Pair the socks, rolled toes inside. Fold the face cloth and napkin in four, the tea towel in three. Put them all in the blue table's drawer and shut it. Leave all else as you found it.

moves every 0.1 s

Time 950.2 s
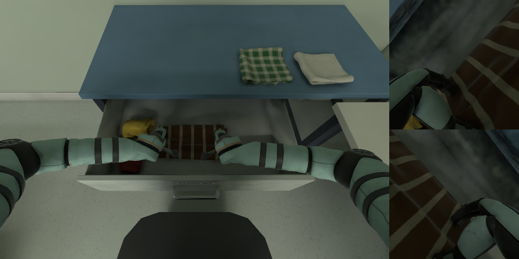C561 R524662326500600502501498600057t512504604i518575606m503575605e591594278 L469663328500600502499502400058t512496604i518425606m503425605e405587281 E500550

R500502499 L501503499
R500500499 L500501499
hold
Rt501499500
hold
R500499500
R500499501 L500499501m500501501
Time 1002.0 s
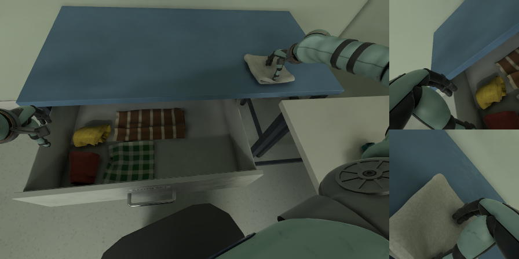C560 R587616392500600501489499599068t513499604i517580605m504580605e613545304 L413603307500600500539500408058t512496604i518425606m504425605e373548230 E476550

R500506499
Rt500499500
Rm500500501
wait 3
R501506499498500500500
Ri501501499
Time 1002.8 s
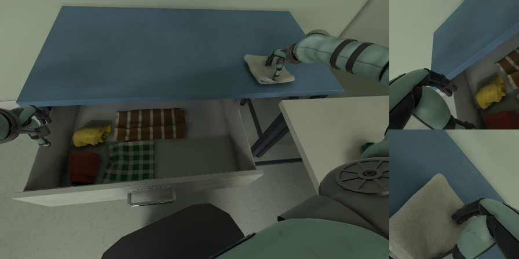C560 R587616393500600501490499599068t512499604i518579606m504579605e613546304 L413603307500600500539500408058t512496604i518425606m504425605e373548230 E476550

R501507499498499499500
hold
hold
R501505498499500500500i501501500m499501501
R501503498
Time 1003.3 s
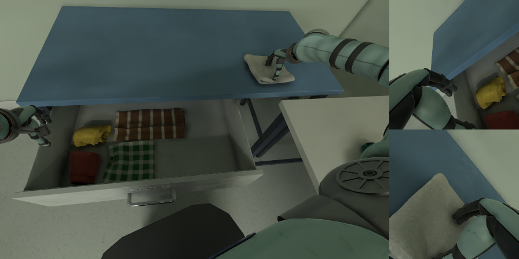C560 R587615393500600500489500599068t513499604i518579605m504579605e612546304 L413603307500600500539500408058t512496604i518425606m504425605e373548230 E476550

R500502498499500501500
R500501498500500501500
R500501498m500501500
hold
hold
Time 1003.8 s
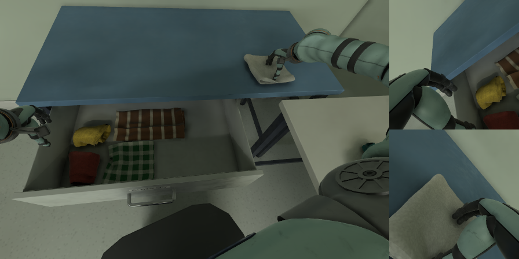C560 R587615392500600501489499599068t513499605i518580605m503580605e613545303 L413603307500600500539500408058t512496604i518425606m504425605e373548230 E476550

R500497499i501501501m500501500
R500493499
R500492499
R500491499
R499492499t500504500i499499500m500499500
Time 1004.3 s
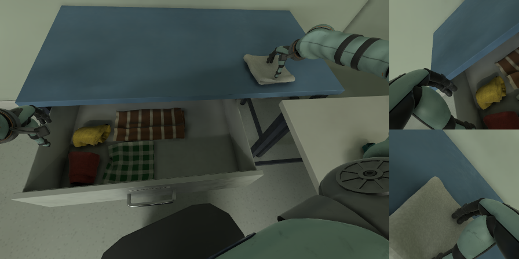C560 R587612392500600500489500599069t513499605i519581606m504580605e613543302 L413603307500600500539500408058t512496604i518425606m504425605e373547229 E476550

Rt500509501i499496501m500497500
R500498499t501514501i499492501m500495500
Rt500497500i500500499m500501500
Rt500490499i500505499m500505500
R499498499t500483498i500512498m500511499
